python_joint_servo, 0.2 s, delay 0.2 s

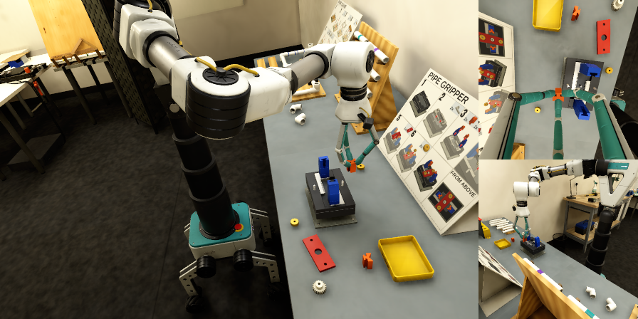R joints 63 65 -80 114 73 -81 -105, 500 -338 155, 1 0 -100, -90 43 -1, 11, tips 0 -13 199, 11 7 200, -8 4 199. Torso joints 468. Base. Camera 251 -1018 740, -7 80 -59, 98 -6 -19
arm.servo_j([1.094, 1.129, -1.399, 1.991, 1.266, -1.411, -1.828])
arm.gripper.move(0.011)
arm.move_thumb(0.000, -0.013, 0.199)
arm.move_index(0.011, 0.007, 0.200)
arm.move_middle(-0.008, 0.004, 0.199)
torso.move(0.468)
base.move(0.000, 0.000, 0.000)

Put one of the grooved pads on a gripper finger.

arm.servo_j([1.102, 1.340, -1.347, 2.180, 1.347, -1.441, -1.753])
arm.gripper.move(0.000)
arm.move_thumb(0.000, -0.005, 0.197)
arm.move_index(0.001, -0.002, 0.195)
arm.move_middle(0.003, -0.001, 0.194)
